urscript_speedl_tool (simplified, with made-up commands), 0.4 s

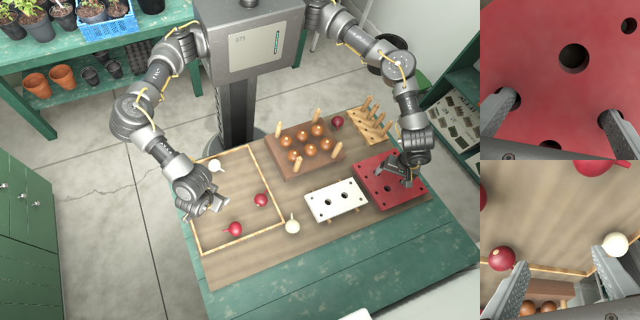R -81 935 372, 25 86 44, -86 0 51, 68. L 587 1032 480, 0 100 0, -92 0 40, 92. Base. Camera 1068, 0 88 48, 100 0 0

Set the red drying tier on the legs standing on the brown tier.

right: speedl(in_tool([0.000, 0.000, 0.000, 0.00, 0.00, 0.00]), a=5)
right: rq_move(96)
left: speedl(in_tool([0.000, 0.000, 0.000, 0.00, 0.00, 0.00]), a=5)
left: rq_move(85)
set_base([0.000, 0.000, 0.000])
